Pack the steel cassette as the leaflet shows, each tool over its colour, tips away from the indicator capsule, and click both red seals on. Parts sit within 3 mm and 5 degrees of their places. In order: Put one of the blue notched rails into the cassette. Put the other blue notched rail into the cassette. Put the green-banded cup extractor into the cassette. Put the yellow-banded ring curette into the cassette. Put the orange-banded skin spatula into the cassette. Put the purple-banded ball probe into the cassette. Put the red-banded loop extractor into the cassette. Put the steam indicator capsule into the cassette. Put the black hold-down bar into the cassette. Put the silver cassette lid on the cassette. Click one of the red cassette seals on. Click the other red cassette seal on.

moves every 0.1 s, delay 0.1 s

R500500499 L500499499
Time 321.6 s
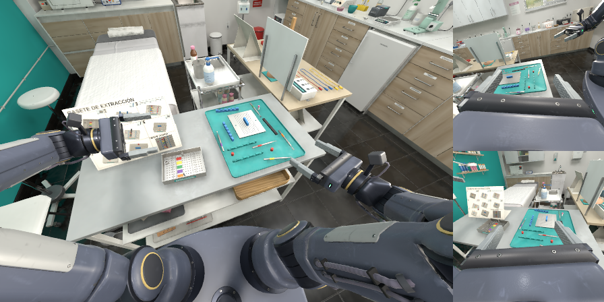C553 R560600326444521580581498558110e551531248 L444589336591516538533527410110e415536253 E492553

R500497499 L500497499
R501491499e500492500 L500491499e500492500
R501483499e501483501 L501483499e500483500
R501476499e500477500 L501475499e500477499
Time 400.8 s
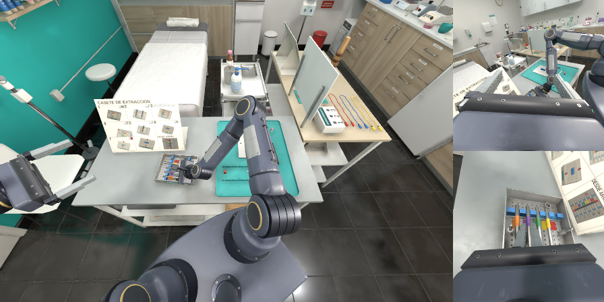C555 R431690346428563529507465593008e521598360 L407589304568516572567527431110e414536217 E468555

R501499499500500501510
R501499499500500501505
hold
hold
hold
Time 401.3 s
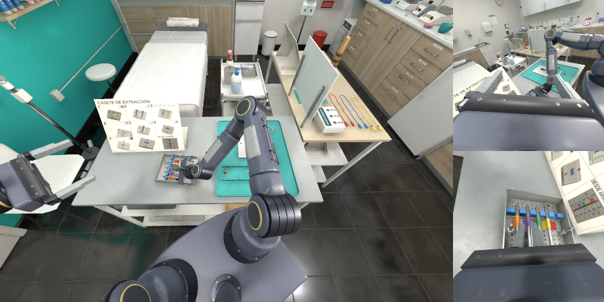C555 R431690346427562529507465594013e521599360 L407589304568516572567527431110e414536217 E468555

hold
R500495498
R500485494e493483495
R503474490e497471493
R508466487e504465491
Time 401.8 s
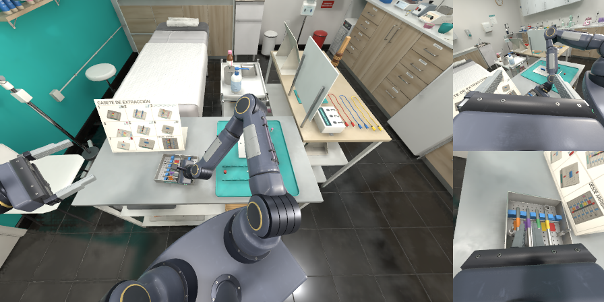C555 R431686345427562529507465593013e520596359 L407589304568516572567527431110e414536217 E468555

R519468489499499500500e519468492
R535477494497499500500
R548490499495499500511
R554498502495499501500
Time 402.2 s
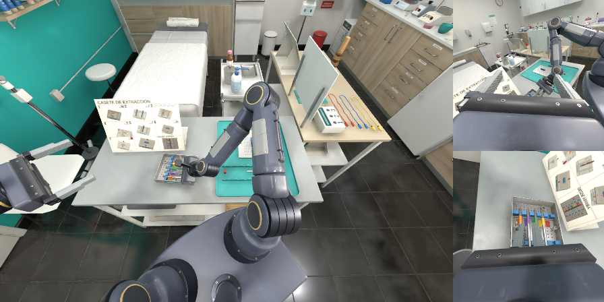C555 R441675342427563527507468594013e528583356 L407589304568516572567527431110e414536217 E468555

R556502504496499501500
R556504504496498500500
R556504504495498500500
R556504504495499500500
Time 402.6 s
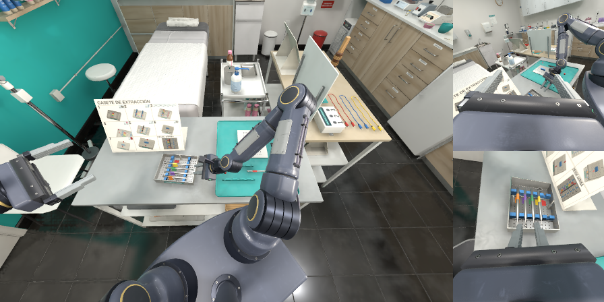C555 R464676343427565521505474596024e554582352 L407589304568516572567527431110e414536217 E468555

R555504505496499501500
R556504505496499501500
R556504504495499500500
R556504504495499500500
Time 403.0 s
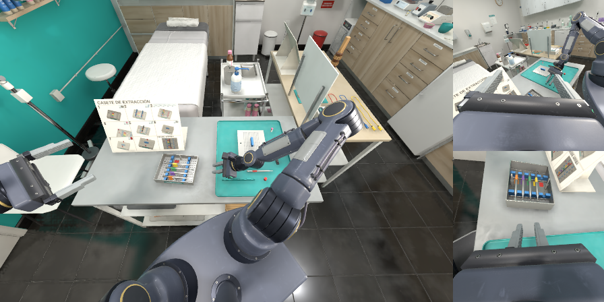C555 R486678346426565516503480598024e583586337 L406589304568516572567527431110e413536217 E468555

R555504504495499500500
R556504505495499500500
R556503504495498500500e531518444
R555503504495498501500e522516452
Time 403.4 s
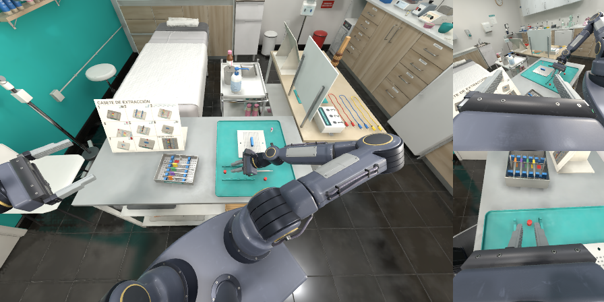C555 R509679348426566510502487599024e605593313 L406589304568516572567527431110e413536217 E468555

R555504504495499501500e515512460
R554504504496499500500e509508469
R554504503496499500500e506506476
R555504504495499500500e504504483
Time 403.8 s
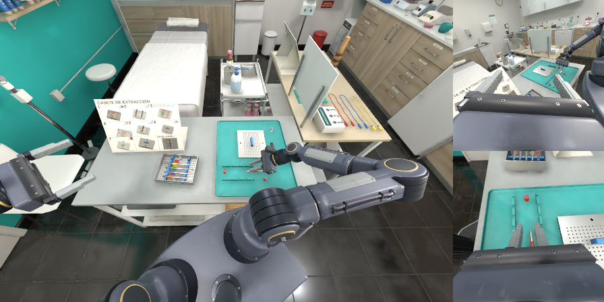C555 R531681350425566505500493600024e612598295 L406589304568516572567527431110e413536218 E468555

R549503504495499500500e503505489
R539502503497499500500
R527502501498499500500
R515501500
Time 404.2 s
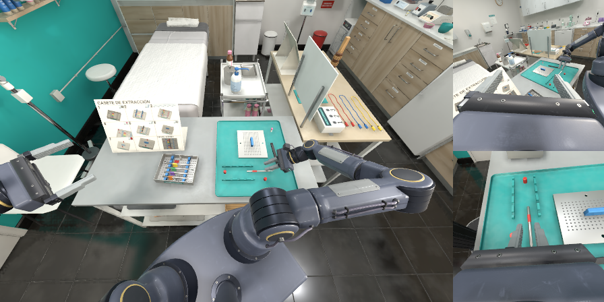C555 R550682352425566500499499600024e613600289 L406589304568516572567527431110e413536218 E468555

R507500500499499499500
R502500500
hold
hold
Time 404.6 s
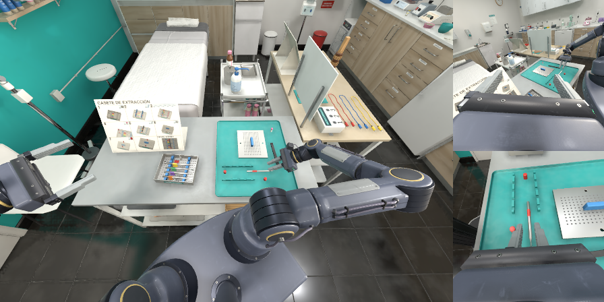C555 R553683352425567498498500600024e613600290 L406589304568516572567527431110e413536218 E468555

hold
hold
hold
R499499500
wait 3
R495503499
R490507499
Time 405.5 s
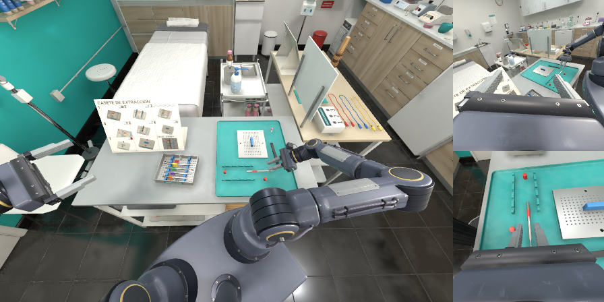C555 R553683352425567499498500600024e613600290 L406589304568516572567527431110e413536218 E468555

R486511500
R486512500
R488514500
R491516499
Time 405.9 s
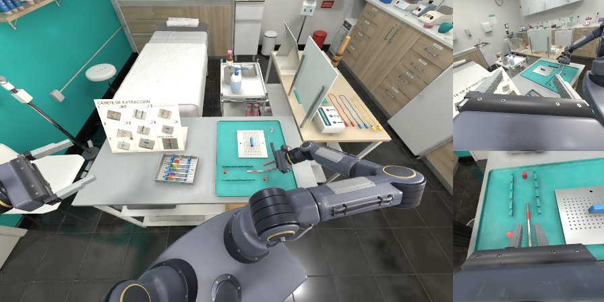C555 R547688352425567498498500600024e613603293 L406589304568516572567527431110e413536218 E468555

R496515499
R498514499e501514501
R500509500e500510502
R500505500e500506501
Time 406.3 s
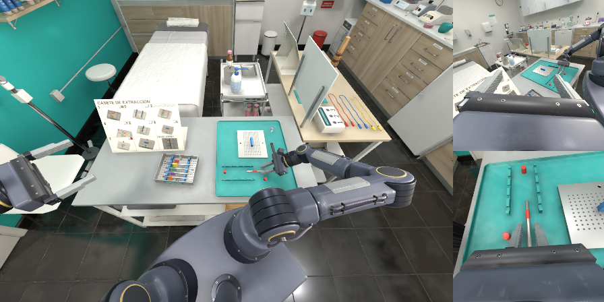C555 R545694352425566498498500600024e613607295 L406589304568516572567527431110e413535218 E468555

hold
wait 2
R500499499500500500476
hold
hold
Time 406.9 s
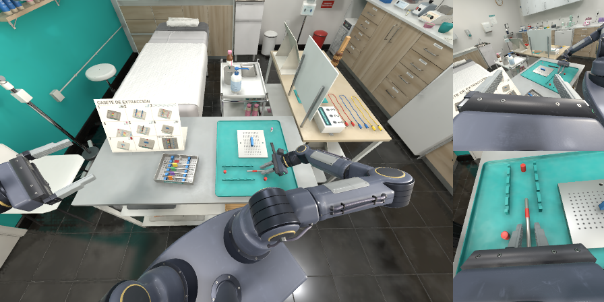C555 R546694352425567498498500600024e613609295 L406588304568516572567527431110e413536217 E468555

hold
hold
hold
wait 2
R500488499
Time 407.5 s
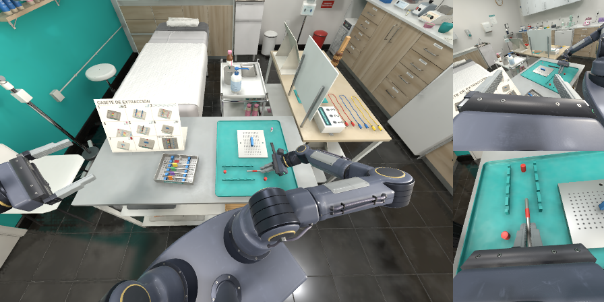C555 R546694352425566498498500600009e613609295 L406588304568516572567527431110e413536217 E468555

R498476499
R490465500
R479462502e496474502
R465468504500501500500e494480511
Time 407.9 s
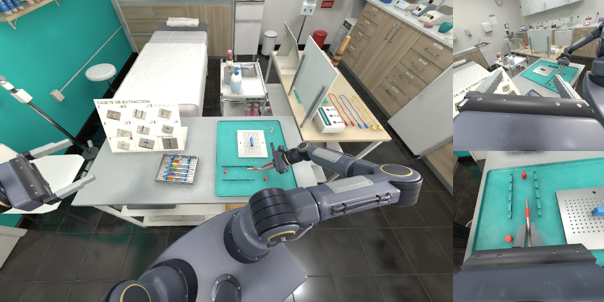C555 R544686353426567498498500600009e612602294 L406588304568516572567527431110e413536217 E468555

R454480505e493487520
R445489507500502500500e491493529
R444495507e488497536
R444498507501502501500
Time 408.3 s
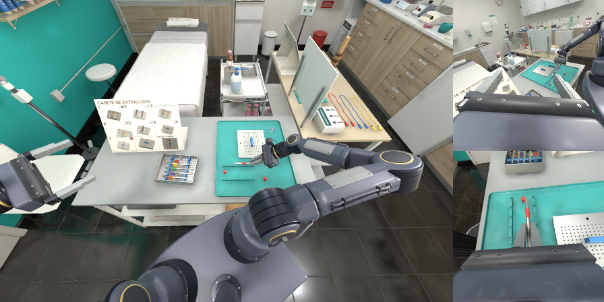C555 R527677355426567499499500600009e609596302 L406589304568516572567527431110e413536218 E468555

R442499507
R444499507500502500500
R443499507
R444499506501502500500
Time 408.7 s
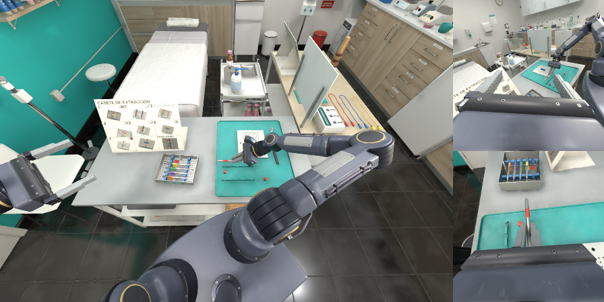C555 R503677358425567501502500600009e601595320 L406589304568516572567527431110e413536217 E468555

R444499506501502500500
R443498506
R443498508500502500500
R445499507
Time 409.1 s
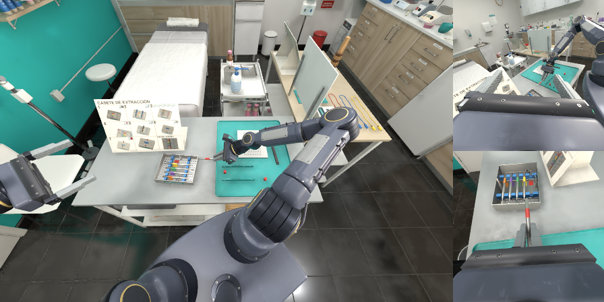C555 R480677361426567503504500600009e583591339 L406589304568516572567527431110e413536217 E468555

R443499507501502500500
R444499507
R444499507500502500500
R448502506500502500500
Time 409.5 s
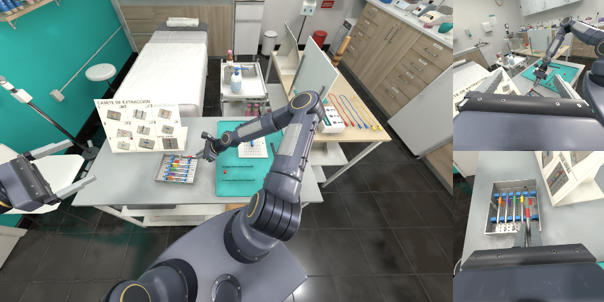C555 R457677364426567505506499600009e560587352 L407589304568516572567527431110e414536217 E468555

R455506505
R470510503
R486512501
R496509500
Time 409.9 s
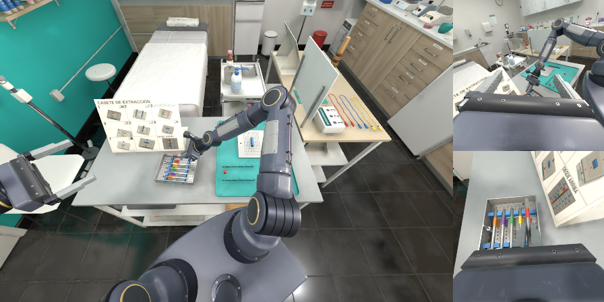C555 R439679366426567506507500600009e541588357 L407589304568516572567527431110e414536217 E468555

R500504500
R500501500
hold
hold
